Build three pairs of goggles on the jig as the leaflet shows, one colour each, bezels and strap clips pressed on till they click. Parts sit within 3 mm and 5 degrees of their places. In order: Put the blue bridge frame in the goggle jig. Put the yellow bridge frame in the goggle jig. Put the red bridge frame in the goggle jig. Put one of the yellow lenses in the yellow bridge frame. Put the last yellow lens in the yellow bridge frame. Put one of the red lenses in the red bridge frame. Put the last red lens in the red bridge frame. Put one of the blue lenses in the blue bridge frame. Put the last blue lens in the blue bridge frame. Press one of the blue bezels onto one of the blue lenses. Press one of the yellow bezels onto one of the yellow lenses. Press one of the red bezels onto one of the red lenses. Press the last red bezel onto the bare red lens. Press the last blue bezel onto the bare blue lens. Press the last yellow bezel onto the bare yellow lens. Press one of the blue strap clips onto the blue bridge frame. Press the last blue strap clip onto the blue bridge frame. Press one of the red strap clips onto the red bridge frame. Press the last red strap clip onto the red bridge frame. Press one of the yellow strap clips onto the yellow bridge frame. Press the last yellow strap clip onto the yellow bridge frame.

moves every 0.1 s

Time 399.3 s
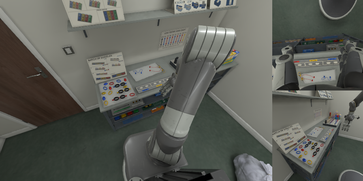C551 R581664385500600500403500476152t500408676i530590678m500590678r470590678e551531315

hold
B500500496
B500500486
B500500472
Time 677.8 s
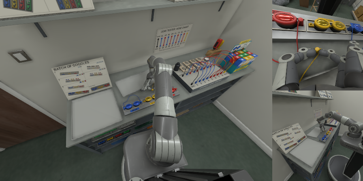C551 R543683403502568426406476476008t500482658i530606672m500514661r470602674e543595365

hold
hold
hold
R501494499500507499500
R503488498500514498500
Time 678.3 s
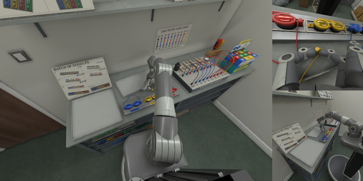C551 R543682403499567426405476480008t500482658i530606672m500514661r470602674e544594364

R505486496500516497500
R505488494500516497500
R505489493499516498500
R507489492499516498500
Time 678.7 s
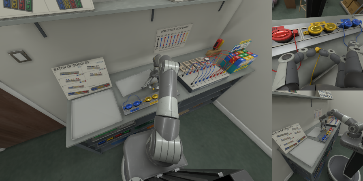C551 R545677401484567428402481504008t500482658i530606672m500514661r470602674e551587362

R508489491499517498500
R508490490498517498500
R508494489498516499500
R509498488498515499500
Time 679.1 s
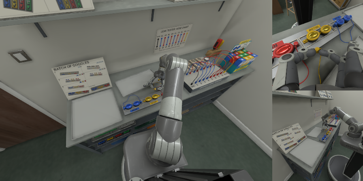C551 R548673396468566432406484529008t500482658i530606672m500514661r470602674e558580357

R509499488497516499500
R508500488497516499500
R509500488497516499500
R509499488497516499500
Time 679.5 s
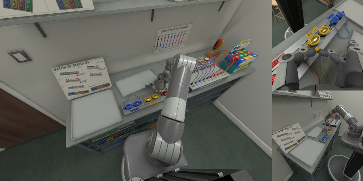C551 R552673391453564439416488552008t500482658i530606672m500514661r470602674e564574353

R509499488497516500500
R508500489496516500500
R507501490496516500500
R506503491496515501500
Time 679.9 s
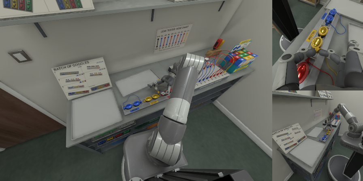C551 R555673386439561449431492572008t500482658i530606672m500514661r470602674e570570348

R506504492496515501500
R506505493496516501500
R503505495497516502500
R502504496497515502500
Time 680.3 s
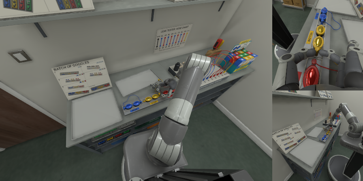C551 R557675384427557462451496587008t500482658i530606672m500514661r470602674e574568345

R502502498498509502500
hold
hold
R499500500
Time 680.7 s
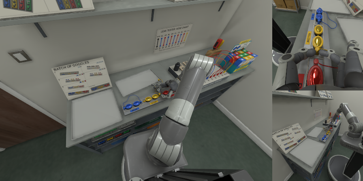C551 R557675383423555467458496591008t500482658i530606672m500514661r470602674e576568344

hold
hold
R500502500
R500504500
R500504500
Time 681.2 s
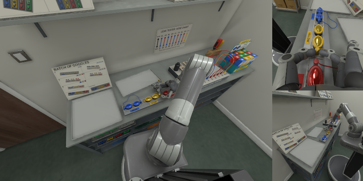C551 R557676383423555467458496591008t500482658i530606672m500514661r470602674e576569345

R500503500
R499503500
hold
R500502500
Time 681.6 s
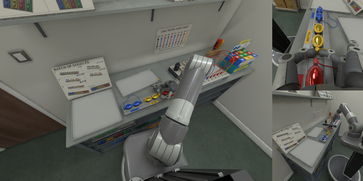C551 R557678383423555467458496591008t500482658i530606672m500514661r470602674e576570345

hold
hold
hold
R500501500t500508495i500503498m500486492r500508495
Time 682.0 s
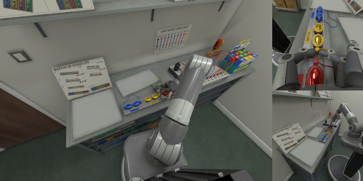C551 R557678383423555467458496591008t500482658i530606672m500514661r470602674e576570345

R501501501t500512493m500480488
R501502501r500506496
R501502500
R500503500i500501499m500480488
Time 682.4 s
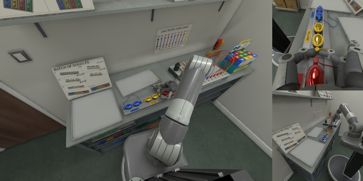C551 R557678384423555467458496591008t500482658i530607671m500514661r470605672e577571346

R500505500t500513492
R499506499
R499507499
hold
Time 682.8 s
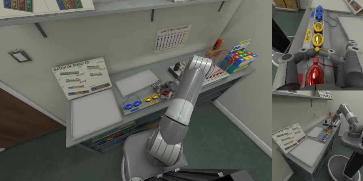C551 R557679384423555467458496591008t500483658i530603673m500514661r470604673e577571346

hold
R500502499
R501499500
R501496500
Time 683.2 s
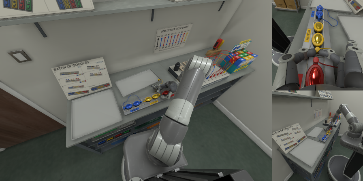C551 R557679384423555467458496591007t500483658i530603673m500513661r470604673e577571346

R501494500
R500496500
Rt500511494i500504497m500481489r500503498
Rt500507496m500487493
R500499500t500506497m500489494
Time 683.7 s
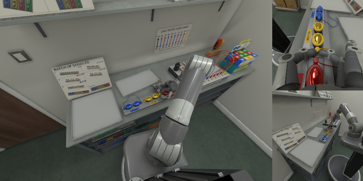C551 R557678384423555467458496591007t500483658i530602674m500513661r470604673e577570345

hold
hold
hold
R500502500t500505497m500491495
R499504499m500492496
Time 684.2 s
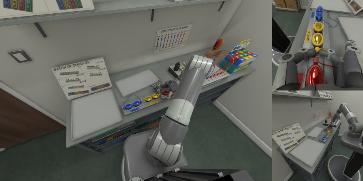C551 R557678384423555467458496591007t500483658i530601674m500513661r470604673e577570345

R499504499t500504498r500504497
R500503499i500507495m500493496r500505497
R500502500i500509495r500506496
Ri500509494m500494497r500507495
